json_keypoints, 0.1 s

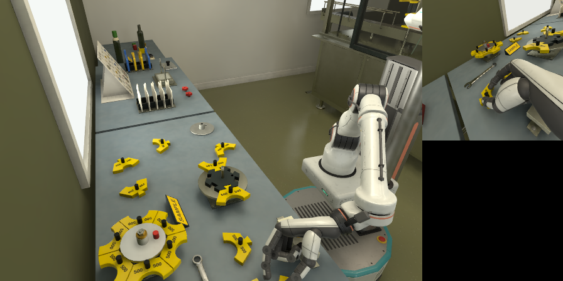R 655 553 42, 60 50 -63, 64 -77 0, 11, tips 30 42 177, 30 91 178, 8 57 91, -14 53 83, -30 53 77. Camera 894 895 700, -19 -82 -55, -97 24 -3
{"arm": {"points": [583.1, 493.5, 118.0, 644.8, 565.0, 42.3, 664.5, 541.2, 42.2], "thumb": [30.4, 42.0, 177.4], "index": [29.9, 91.4, 178.3], "middle": [7.6, 57.0, 90.7], "ring": [-14.1, 53.3, 82.9], "little": [-30.4, 53.3, 77.3]}}

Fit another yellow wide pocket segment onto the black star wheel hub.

{"arm": {"points": [590.3, 498.8, 108.2, 652.1, 570.8, 33.1, 672.1, 546.8, 33.0], "thumb": [31.1, 42.1, 177.4], "ring": [-13.6, 53.4, 83.6], "little": [-29.7, 53.0, 77.5]}}
